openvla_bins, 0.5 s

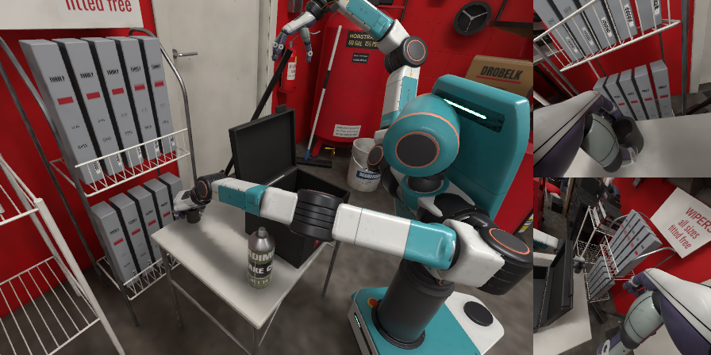R 85 -403 871, -5 84 55, -99 2 -13, 93, tips 15 -10 122, 21 103 119, 4 105 123, -13 105 119, -28 101 98. L -259 117 896, -5 65 76, 97 22 -12, 40, tips 15 -17 122, 21 -72 123, 4 -71 123, -12 -67 120, -28 -76 107. Camera 1237, 5 -84 -55

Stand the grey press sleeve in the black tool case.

128 128 128 128 128 128 255 128 128 128 128 128 128 128 128 128 128 128 128 128 128 128 124 101 90 128 134 131 67 129 127 128 128 130 127 129 130 128 128 130 128 129 133 127
